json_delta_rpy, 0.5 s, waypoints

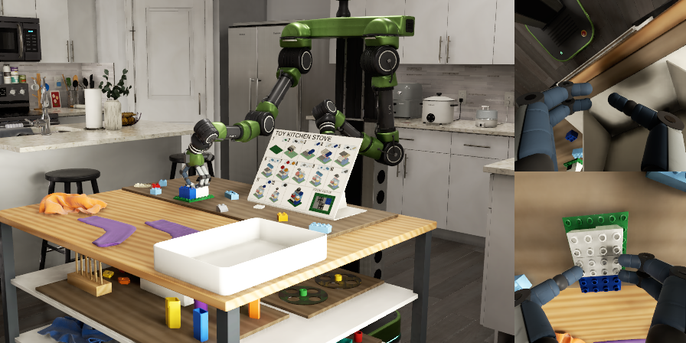R 693 -205 926, 1 0 -100, -1 100 0, 44, tips 0 -31 127, 12 30 129, -12 30 129. L 340 170 994, 0 0 -100, 64 77 0, 20, tips 0 19 129, 12 -18 131, -12 -18 131. Base. Camera 2232 1605 1410, -71 -68 -18, -69 72 0

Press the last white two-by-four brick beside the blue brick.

{"right": {"position": {"x": 0.9, "y": -0.5, "z": 5.2}, "rotation": {"roll": 0.5, "pitch": 0.8, "yaw": 0.0}, "grip": 0.39, "thumb": {"thumb_x": 0.0, "thumb_y": -3.1, "thumb_z": 4.2}, "index": {"index_x": 0.0, "index_y": 1.9, "index_z": 2.2}, "middle": {"middle_x": 0.0, "middle_y": 2.0, "middle_z": 3.1}}, "left": {"position": {"x": 2.2, "y": -0.7, "z": -0.2}, "rotation": {"roll": 0.1, "pitch": 0.1, "yaw": 0.0}, "thumb": {"thumb_x": 0.0, "thumb_y": 0.2, "thumb_z": 0.1}, "index": {"index_x": 0.0, "index_y": -0.4, "index_z": 0.1}, "middle": {"middle_x": 0.0, "middle_y": 0.3, "middle_z": 0.2}}, "base": {"forward": 0.0, "left": -0.1, "turn_left": 0.0}}
